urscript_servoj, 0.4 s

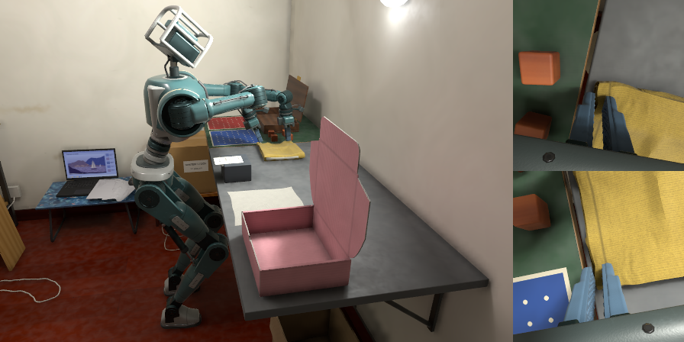R joints 97 -15 -106 82 -103 76 -80, 417 159 37, 37 0 -93, 1 -100 1, 10. L joints 80 30 -82 79 76 -87 49, 562 158 35, 11 0 -99, 1 -100 1, 11. Torso joints 310. Base. Camera 65 -1647 666, 17 90 -40, 98 -18 0
servoj([1.6891, -0.2647, -1.8571, 1.4249, -1.7938, 1.3287, -1.4014]) # right
rq_move(231) # right
servoj([1.3946, 0.5292, -1.4304, 1.3797, 1.3323, -1.5152, 0.8535]) # left
rq_move(230) # left
set_torso([0.310])
set_base([0.000, 0.000, 0.0000])

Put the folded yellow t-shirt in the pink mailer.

servoj([1.7528, -0.2481, -1.7939, 1.4411, -1.7418, 1.3770, -1.4270]) # right
servoj([1.4486, 0.5314, -1.3959, 1.3863, 1.3654, -1.5864, 0.8500]) # left
set_base([0.000, 0.000, 0.0002])
